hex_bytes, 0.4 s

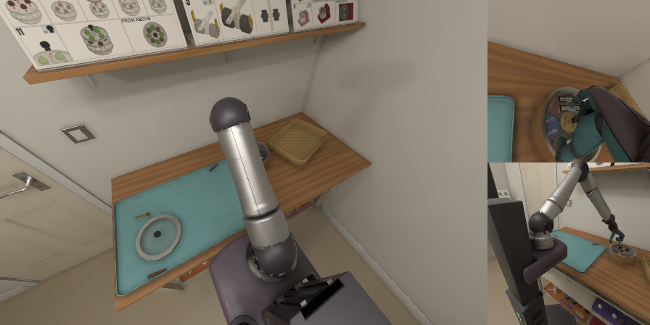R 14 713 684, 0 100 0, 13 0 99, 40, tips 15 11 115, 15 88 124, 7 43 74, -10 40 66, -22 39 60. Base. Camera 1705, 0 77 64, 100 0 0

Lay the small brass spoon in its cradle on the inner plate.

BA250686B7F67F7731D8B8138AB7F281973C793800800800800800800800800800800800800
